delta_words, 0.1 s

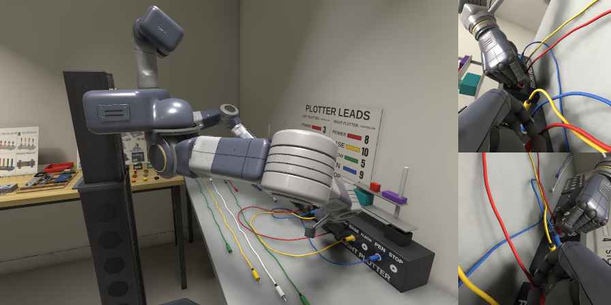R 331 446 636, 53 84 15, -31 2 95, 0, tips 19 38 104, 20 52 106, 7 45 63, -10 42 56, -22 41 51. L 281 442 781, 53 85 0, -29 18 94, 0, tips 23 -36 107, 20 -48 102, 7 -44 66, -9 -40 58, -21 -40 53. Base. Camera 486, 0 27 96, 100 1 0

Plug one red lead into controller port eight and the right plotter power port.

R right 15 up 3 cw 1 tipright 1t501517491i504483489m500499501r500499500l501499500 L right 16 down 2 away 10 tipaway 0t498479486i502513494m500500498r499499499l500499498 B500500500
